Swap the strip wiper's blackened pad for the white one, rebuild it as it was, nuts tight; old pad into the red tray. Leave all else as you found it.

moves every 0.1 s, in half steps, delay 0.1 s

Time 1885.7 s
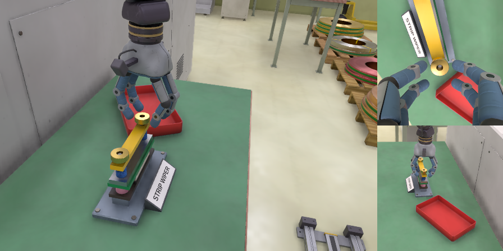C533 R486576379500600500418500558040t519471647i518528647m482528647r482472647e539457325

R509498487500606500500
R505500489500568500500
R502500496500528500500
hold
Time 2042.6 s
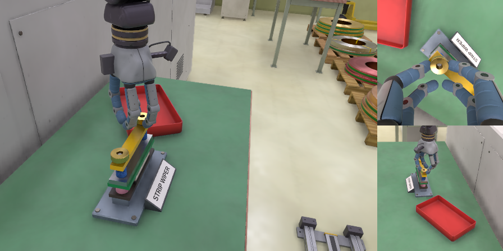C533 R480576373500600500558500419024t519479647i518520647m482511644r482489644e536457322

Rt499506498i501493498m500501500
R500500500500506500500t500502499i500497499m500499500
R498500502500514500500t501500500i500501500m500499500
R496500504500528500500t501499500m500501500
R497500506500544500500t500499500i500501500r500499500
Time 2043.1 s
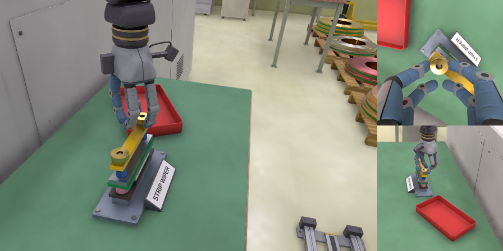C533 R479576373500600500552500415027t519478647i518521647m482511644r482488644e536457323

R497500510500574500500i500501500m500502500r500498500
R498500514500598500500t500497500i500503500m500503500r500496500
R500500516498612500500t500494499i500506499m500510501r500490501
R502500518498614500500i500506500m500513502r500488502
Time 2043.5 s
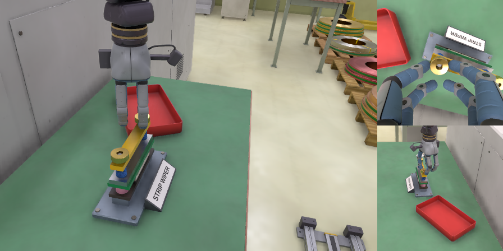C533 R479576376500600500500500400031t519476647i518523647m482513644r482486644e535458324

R506500517498614500500t499497500m500512502r500489502
R510500515500614500500i500502500r500492501
R514500513500616500500m500504501r500496501
R513500511498616500500
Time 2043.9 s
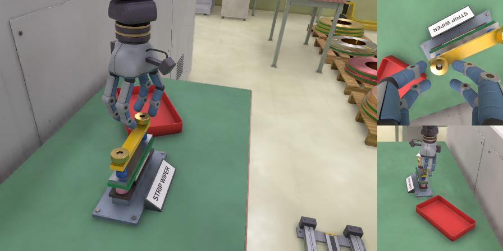C533 R480576379500600500428500431040t518471647i518528647m482526646r482474646e536458325

R515500506498616500500r500499501
R516500502498614498500m500501500
R518500500500614498500m500501500
R518502498500616500500
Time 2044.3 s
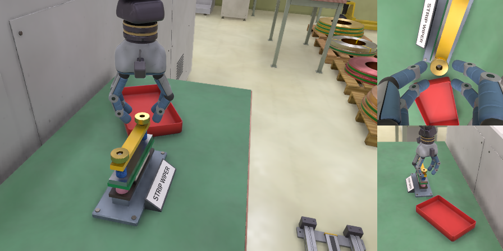C533 R483576380500600500400500504040t518472647i518528647m482527647r482472647e537458326

R517500494500616500500
R515500490498616500500
R511500487498614500500
R509500487498608500500
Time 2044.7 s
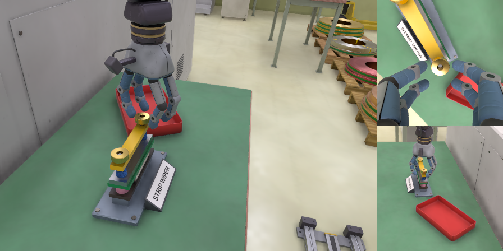C533 R487576379500600500434500575040t518472647i518528647m482528647r482472647e539456324

R505500489500570500500
hold
R500500500500504500500
hold
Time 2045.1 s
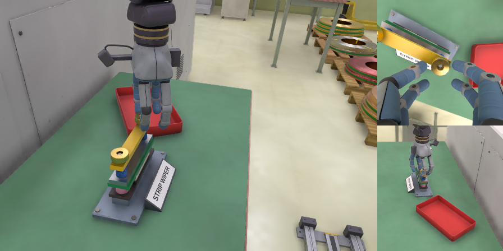C533 R488576377500600500470500595040t518472647i518528647m482528647r482472647e540455323

Rt500502500i500498500m500498500r500502500
Rt500506500i500495500m500495500r500506500
hold
Rt500506500i500495500m500495500r500506500
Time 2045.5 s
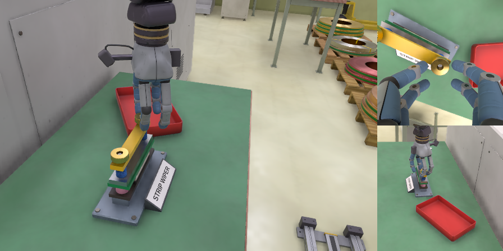C533 R488576377500600500470500595034t518475647i518525647m482525647r482475647e540456323

Rt500506500i500495500m500495500r500506500
Ri500495500m500495500
Rt500503499i500497499m500498499r500503499
Rt500506497i500491497m500493497r500508497
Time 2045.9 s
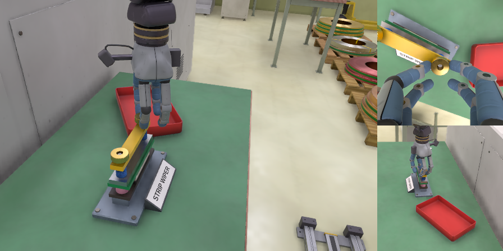C533 R488576377500600500470500595027t518479647i518522647m482520647r482481647e540455323

Rt500511495i500485494m500488495r500513494
R500500500500490500500i500484494m500487495r500513494
R498500502500478500500t500512496i500483494m500490497r500510496
R497500506500458500500
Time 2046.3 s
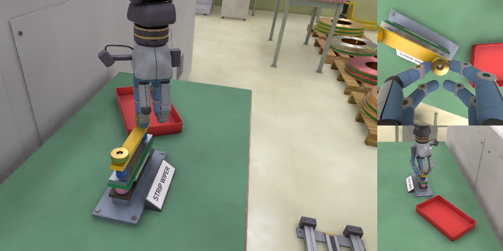C533 R487576377500600500466500594025t518480646i518521646m482508642r482493641e540456324

R495498509500438500500t500512496r500503500
R491498511502414500500
R487500512502394500500
R485500510502384500500t500510497i500486496m500499500r500501500
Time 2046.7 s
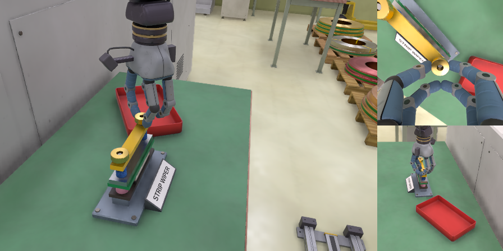C533 R486576379500600500426500567024t519481646i518521646m482508642r482494642e539457325

R485500508500380500500t499509497i500488496m500501500r500499500
R485498506500380500500t499508498i500490497m500502501r500498501
R482500502500380502500t499507498i501492498m500503501r500497501
R482500500502380502500i501492498m500503501r500496501
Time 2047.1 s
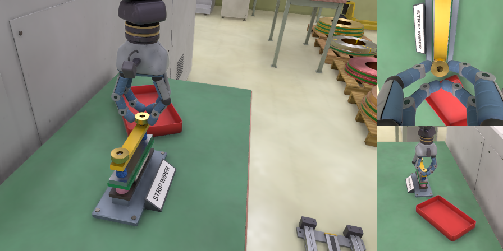C533 R483576380500600500400500491024t520480647i518520646m482509643r482493643e537458326

R483500496502380502500t499507498i501493498m500503501r500496501
R485500490502382500500t499506498i501494498m500503501
R486500485502382500500t499507498i501493498
R490500483502380500500t499505498i501494498m500503501r500498501
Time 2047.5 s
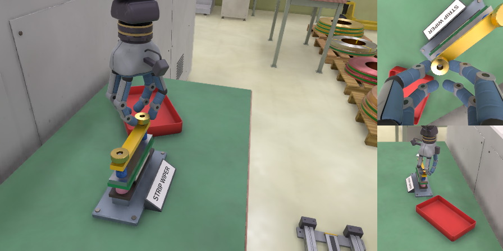C533 R480576378500600500440500420025t519480647i518521646m482512644r482489644e535458325

R492500483500380502500t499508497i501492498m500499500r500501500
R500500480500380500500i502493498m500499500r500501500
R502500482500384500500i502493498
R502500486500404500500t499510497i502490497m500497499r500503499
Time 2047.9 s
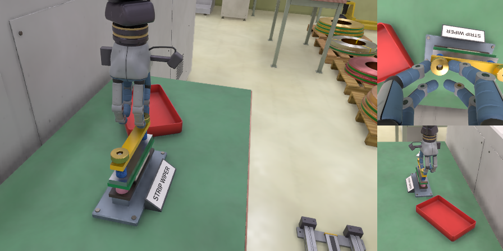C533 R479576375500600500519500402025t519479647i518520646m482512644r482489644e536457323

R503500490500430500500t499511496i502489496m500496498r500504498
R501498492500460500500i502487496m500495498r500505498
Rt500509497i502490497m500499500r500501500
Rt500507498i502492498m500503501r500497501
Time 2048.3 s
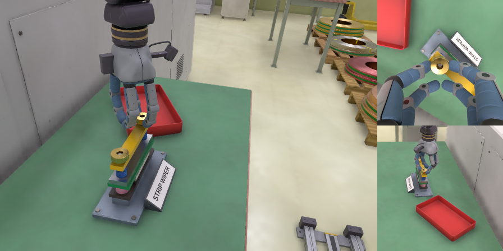C533 R479576373500600500558500419024t518480647i518520646m482509643r482493642e536457322

Ri502492497m500503501r500497501
R500500500500502500500t499506498i502493498m500501500r500499500
R500500500500508500500t500502500i501498500m500499500r500501500
R500500502500514500500t500500499i500501500
R498500504500528500500t500499500
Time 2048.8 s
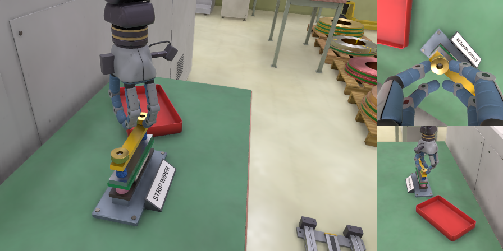C533 R479576373500600500556500417026t519479647i518521646m482510643r482491643e536457322

R497500506500544500500i500501500m500501500r500499500
R497500510500574500500t500499500i500501500
R498500514498600500500t500498500i500503500m500503500r500497500
R500500518498614500500t500494499i500507500m500511501r500489501
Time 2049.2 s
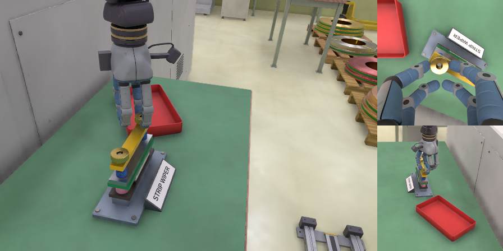C533 R479576375500600500519500402029t519477647i518522647m482511643r482491643e535458323

R502500518500616500500t500493499i500507500m500514502r500484502
R506500515500616500500t500496500i500504500m500513503r500485503
R510502515498616500500m500509502r500490502
R514500513498616500500t500501500r500494501
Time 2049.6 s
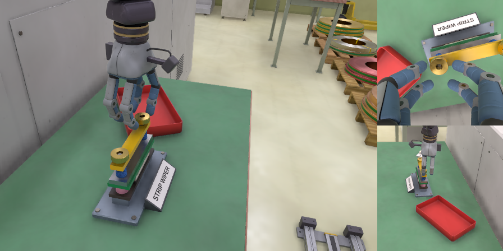C533 R479576378500600500451500413042t519471646i518528647m482523645r482478645e535458325

R515500510500616498500r500497501
R515500506500614498500m500502500
R517502504498616500500
R518500500498616500500
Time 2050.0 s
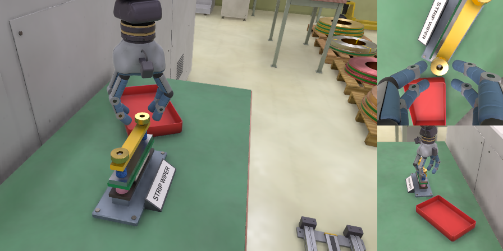C533 R483576380500600500401500485041t519472646i518528647m482527646r482472647e537458326

R518500496500616500500
R515500492500616500500
R515500490500616500500
R511500489498616500500
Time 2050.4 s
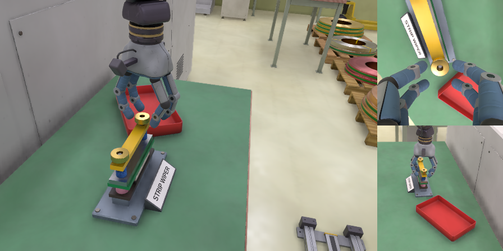C533 R486576379500600500422500562041t519472646i518528647m482528646r482472647e539456324

R508500485498616500500
R506500483498616500500
R502500482500616498500
R498500482500616498500
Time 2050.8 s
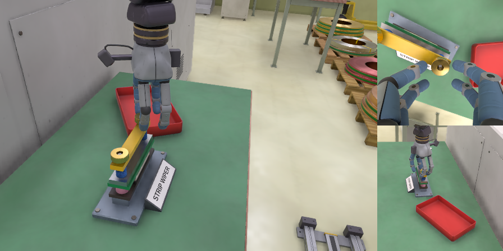C533 R488576376500600500491500600041t519472646i518528647m482528646r482472647e540455323

R496500482498616500500
R492500485498616500500
R488500487500616500500
R487500489500616500500
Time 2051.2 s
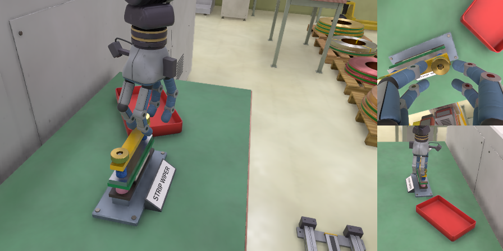C533 R487576373500600500558500581041t519472646i518528647m482528646r482472647e540455321

R485500492500616500500
R483502496498616500500
R482502498498616500500
R482500502498616500500
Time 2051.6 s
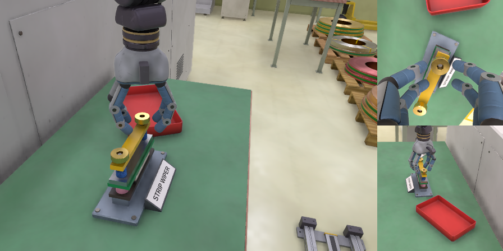C533 R483576371500600500600500503041t519472646i518528647m482528646r482472647e538455321

R484500504500608500500
R490500503500570500500
R496500500500530500500
hold
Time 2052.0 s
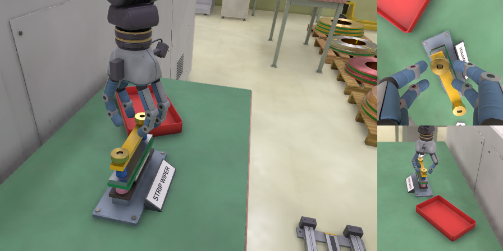C533 R481576372500600500584501445041t519472646i518528647m482528646r482472647e537456321

hold
Rt500501500i500498500m500499500r500502500
Rt500505500i500495500m500495500r500505500
Rt500508500i500491500m500492500r500505500
Rt500504500i500495500m500496500r500505500
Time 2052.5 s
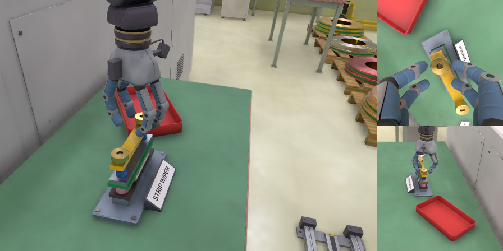C533 R481576372500600500583500444035t519474646i518526647m482526646r482475647e537456321

Rt500504500i500495500m500496500r500505500
Rt499500500i500499500m500496500r500505500
Rt500504499i500493498m500494499r500505498
Rt500508497i500487495m500489496r500510496
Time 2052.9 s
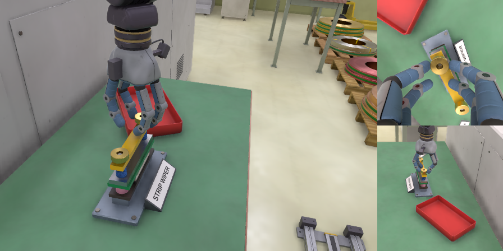C533 R481576372500600500583500444028t518478647i518522647m482520646r482480647e537456321

R500500500500498500500t500512496i500483494m500486495r500514494
R502500500500490500500r500511496
R502500500500478500500t500512496i500483494r500508497
R506498497500458500500m500497499r500503499
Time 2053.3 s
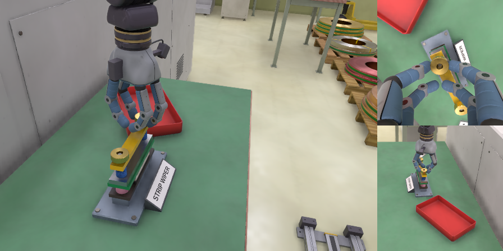C533 R481577372500600500585500447024t518480646i518520646m482508642r482492642e537456321

R510498497500438500500i500483494
R514498498500414500500r500502500
R516500500502394500500
R516500502502384500500
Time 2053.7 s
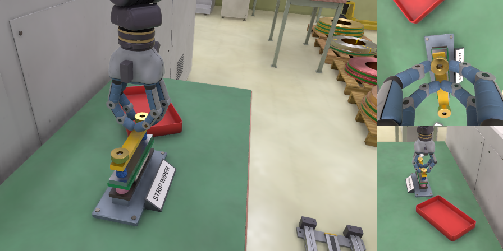C533 R483576372500600500600500494024t519480646i518520646m482507642r482493642e538455321

R516500502502382500500
R515500508500380500500
R513500511500380500500
R510500515500380502500
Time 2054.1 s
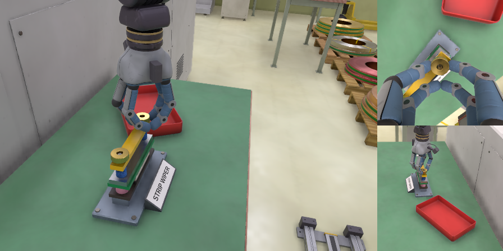C533 R487576373500600500572500569024t519480646i518520646m482507642r482494642e540455321

R506500515502380502500
R504500516502380500500
R500500518502382500500
R498500516500382500500
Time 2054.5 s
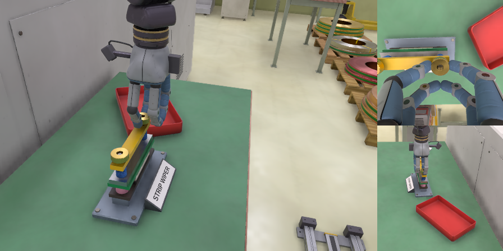C533 R487576376500600501498499600023t519481646i518520646m482507642r482494642e540455323

R496498517500380500500
R489500513502380500500
R491500513502380500500
R487500510502380500500
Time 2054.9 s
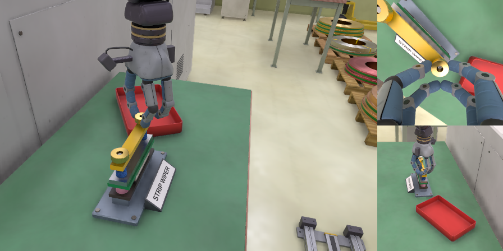C533 R486576379500600500425499567023t519481646i518520646m482507642r482494642e539457325

R485500510502380500500
R483500506502380500500
R482500500500380500500
R482498498502382500500
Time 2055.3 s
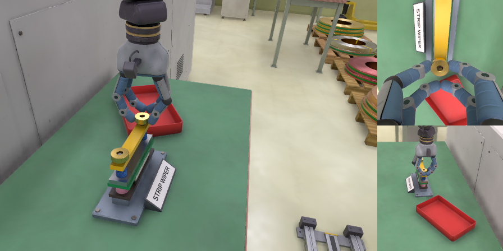C533 R483576380500600500401500490023t520480646i518520646m482507642r482494642e537458326

R483500494502382500500
R485498490502380502500
R485500490500380502500
R490500483500380500500i501483494
